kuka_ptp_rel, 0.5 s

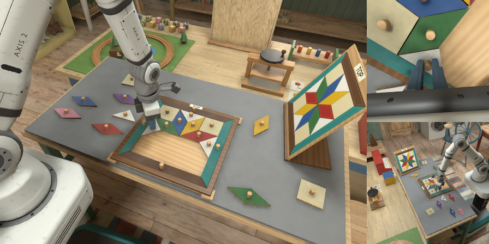R joints 22 37 127 -1 16 34, 441 -157 43, 0 0 -100, -82 -57 0, 12. Torso joints 542. Camera -98 -437 680, 66 21 -72, 30 -95 1

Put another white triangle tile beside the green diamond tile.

PTP_REL {A1 -0.06, A2 0.06, A3 -0.17, A4 0.00, A5 0.12, A6 0.06}
GRIP(27.3)
